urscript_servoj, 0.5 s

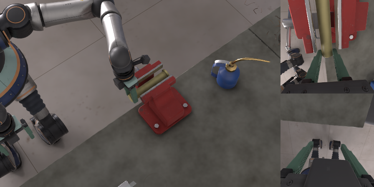R joints 115 9 -90 82 -66 97 -106, 411 9 999, 0 0 -100, 0 -100 0, 80. L joints 77 70 -62 97 82 -100 -65, 454 413 903, 15 3 -99, 99 1 15, 30. Torso joints 235. Camera 1016 77 2232, -37 25 -90, 60 80 -3
servoj([2.0056, 0.1554, -1.5778, 1.4289, -1.1521, 1.6869, -1.8439]) # right
rq_move(0) # right
servoj([1.3517, 1.2299, -1.0764, 1.6952, 1.4383, -1.7429, -1.1427]) # left
rq_move(160) # left
set_torso([0.235])

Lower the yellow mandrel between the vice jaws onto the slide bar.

servoj([2.0054, 0.1543, -1.5781, 1.4275, -1.1522, 1.6871, -1.8442]) # right
servoj([1.3051, 1.2409, -1.0903, 1.7091, 1.4208, -1.6873, -1.1379]) # left
rq_move(253) # left
